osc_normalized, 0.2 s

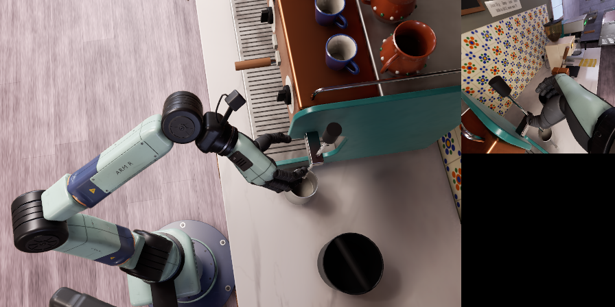R 119 -387 466, 14 -80 -59, -98 -18 0, 56, tips 15 11 125, 21 82 126, 4 83 126, -12 84 122, -27 85 110. Camera -90 -236 1296, 28 -4 -96, -19 -98 -2

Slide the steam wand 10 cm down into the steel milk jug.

[0.024, -0.089, 0.199, -0.011, 0.007, -0.017, -0.02, 0.000, -0.014, 0.000, 0.000, -0.002, 0.000, 0.000, -0.020, 0.000, 0.000, -0.019, 0.000, -0.001, -0.008, 0.000]
